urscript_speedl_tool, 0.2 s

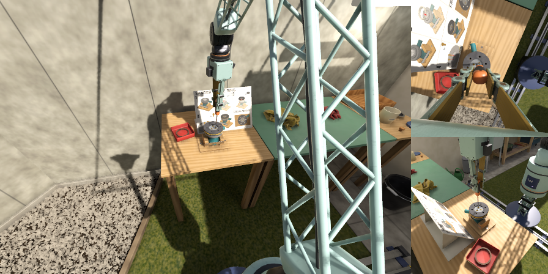R 65 472 791, 0 100 0, 36 0 -93, 31. Base. Camera 778, 0 67 74, 100 0 0

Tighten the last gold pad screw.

speedl(in_tool([0.000, -0.004, -0.002, -0.03, 0.01, 1.53]), a=5)
rq_move(253)
set_base([0.000, 0.000, 0.00])
